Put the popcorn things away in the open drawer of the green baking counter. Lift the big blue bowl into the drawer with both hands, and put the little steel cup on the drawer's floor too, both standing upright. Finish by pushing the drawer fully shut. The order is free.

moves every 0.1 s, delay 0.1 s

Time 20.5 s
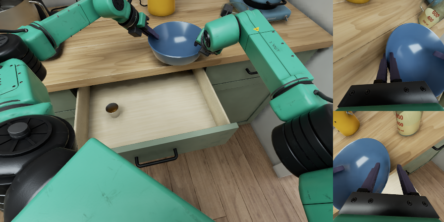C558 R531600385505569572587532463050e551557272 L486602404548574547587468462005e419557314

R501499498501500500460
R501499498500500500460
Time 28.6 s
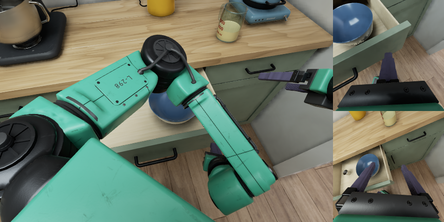C558 R568581325485568571594532489077e602557217 L536637302516572567597500477000e493559315

hold
hold
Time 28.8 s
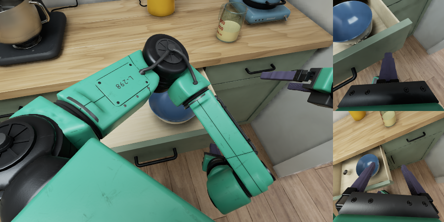C558 R568581325485568571594532489077e602557218 L536637302516573567597500477000e493559315

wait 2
L498499500
R497499500
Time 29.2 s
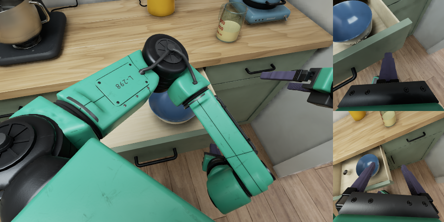C558 R568581325485568571594532489077e602557218 L536637302516573567597500477000e493559315

L498500501
hold
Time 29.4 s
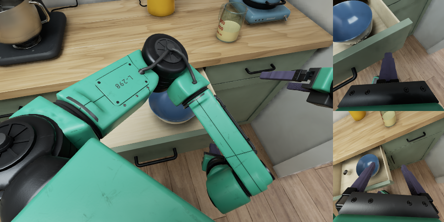C558 R567581325485568571594532489077e602557218 L536637302516573567597500477000e492558316

hold
L499499499
L499499501
L497499506500499500500
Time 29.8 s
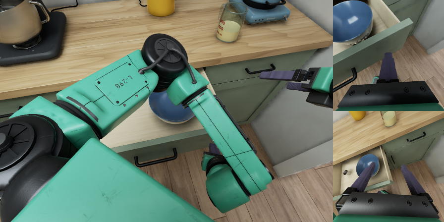C558 R567581325485568571594532489077e602557218 L536637302516573567597500477000e492558316

L496499511
L495499515500498500500
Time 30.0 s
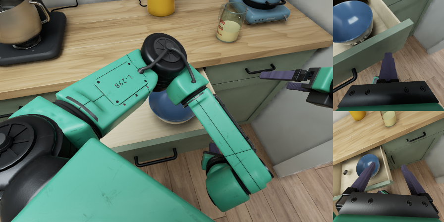C558 R567581325485568571594532489077e602557218 L535637304515573567598500478000e491558317

L495499518500498500500
L494500522500497500500
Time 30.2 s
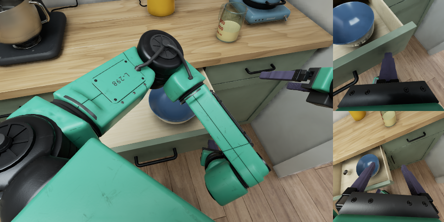C558 R567581325485568571594532489077e602557218 L535637307514573567598500479000e489557318

L492500529500496500500
L490500537500495500500
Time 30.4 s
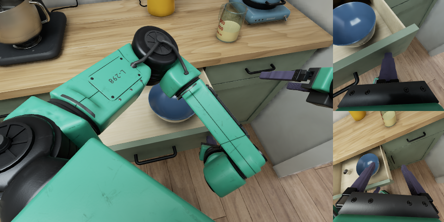C558 R567580326485568571594532489077e602557218 L534637312513573567598500481000e485556321

R498500502 L489500544501495500500
L488500547501494500500
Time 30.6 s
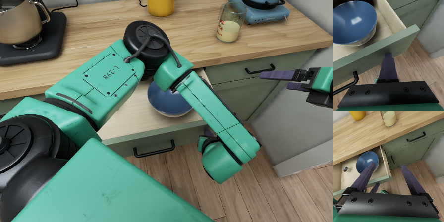C558 R567581326485568571594533489077e602557219 L532637320511574567599500485000e480554323

L487500548501493500500
L487499548501493500500
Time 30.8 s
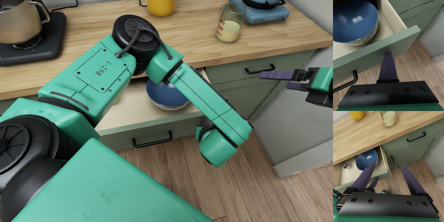C558 R567581326485568571594532489077e602557218 L530637330508573568599500489000e475553325

L487499548501494501500
L487499549500494501500e483494505
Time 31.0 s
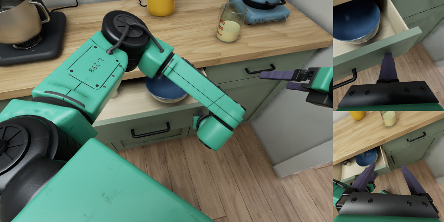C558 R567581326485568571594532489077e602557218 L528637339505573568600500493000e470552326

L486499549500494500500e485494503
L486499548501493500500
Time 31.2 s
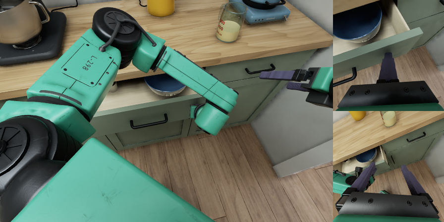C558 R567581326485568571594532489077e602557218 L526637349502574567600500497000e467551327

L486499548502493500500
L487499548501494500500
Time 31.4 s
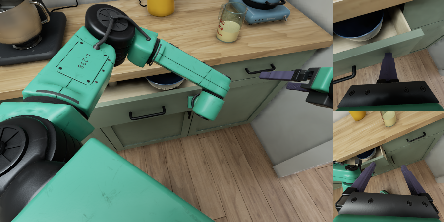C558 R567581326485568571594532489077e602557218 L523637359499574568600500502000e465551327

L487499546501494500500
L488499541501494500500
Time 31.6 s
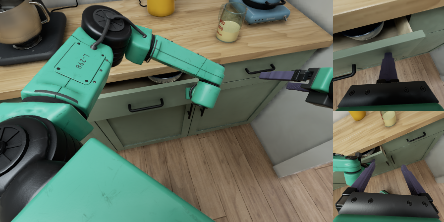C558 R567581326485568571594532489077e602557218 L521637369496574567600500506000e464552327

L489500535501495500500
L491500528501496500500
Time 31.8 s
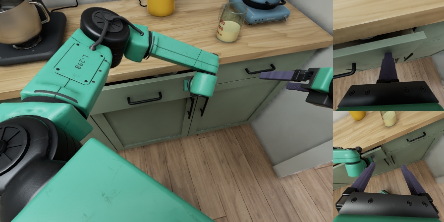C558 R567581325485568571594532489077e602557218 L519637377493574567599500510000e464553327

L492499522501497501500
L494499517
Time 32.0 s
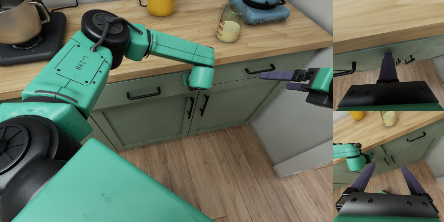C558 R567581325485568571594532489077e602557218 L518637382491573567599500513000e464554327

L496500512500499500500
L498499506
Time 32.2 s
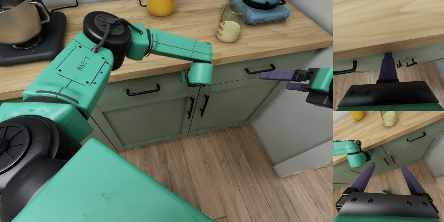C558 R567581325485569571594532489077e603557218 L517638386490573567599501514000e464554326

hold
hold
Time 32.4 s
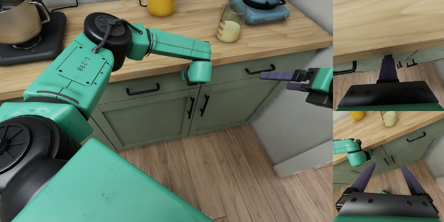C558 R567581326485568571594532489077e602557218 L517638386490574567599501514000e464555327

hold
L501499497
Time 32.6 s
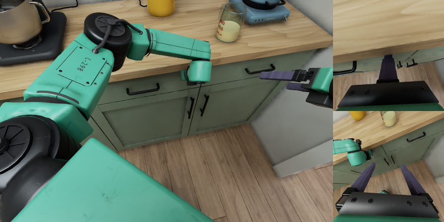C558 R567581326485568571594532489077e602557218 L517638386490574567599501514000e464554327

L502498489501500500510
L505497478501500500506
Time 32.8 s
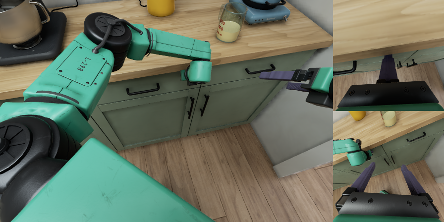C558 R567581326485569571594532489077e602557218 L517638385490573567599500514000e465554327

L506494469501500500536
L508489462
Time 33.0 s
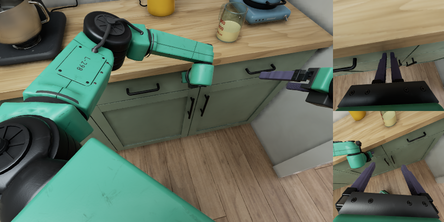C558 R567581325485569571594532489077e603557217 L518637380490573568599500514003e465553326

L508485460500500500540e506489500
L508484463500499500530
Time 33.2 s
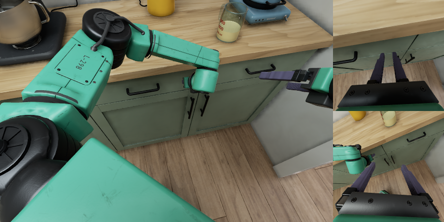C558 R567581325485568571594532489077e602557218 L520634372490573568599500514047e465551327

L506487469500499500533
L504490476
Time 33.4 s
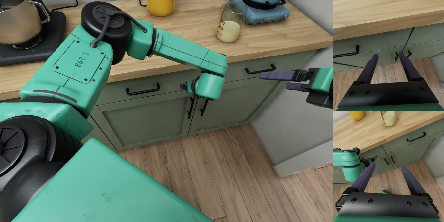C558 R567581325485568571594532489077e602557218 L522631365490573568599500514080e466549327

L503492483
L501495491
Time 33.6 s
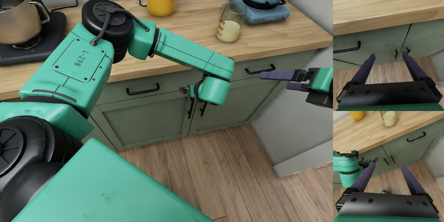C558 R567581325485568571594532489077e602557218 L523629360490573568599500514080e467548326

hold
hold
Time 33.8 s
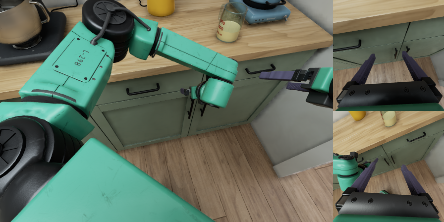C558 R567581325485568571594532489077e602557218 L523629359490573568599500515080e467548326

hold
hold
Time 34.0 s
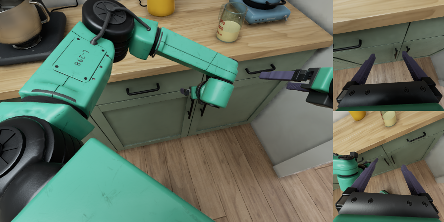C558 R567581325485568571594532489077e602557218 L523629359490573568599500515080e467548326

hold
hold
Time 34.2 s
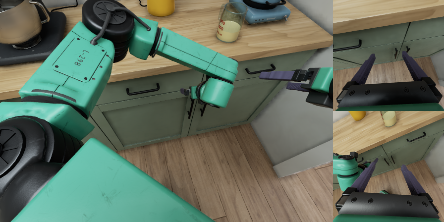C558 R567581325485568571594532489077e602557218 L523629359490573568599500515080e467548326

hold
hold
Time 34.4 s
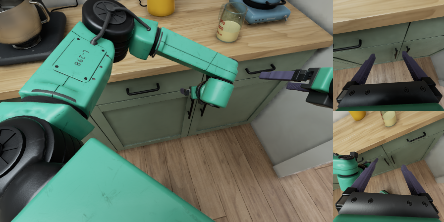C558 R567581325485568571594532489077e602557218 L523629359490573568599500515080e467548326

hold
hold
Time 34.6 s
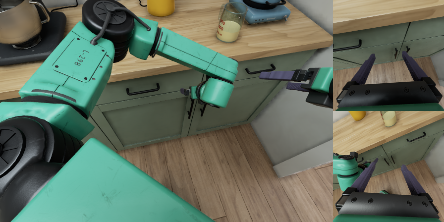C558 R567581325485568571594532489077e602557218 L523629359490573568599500515080e467548326

done
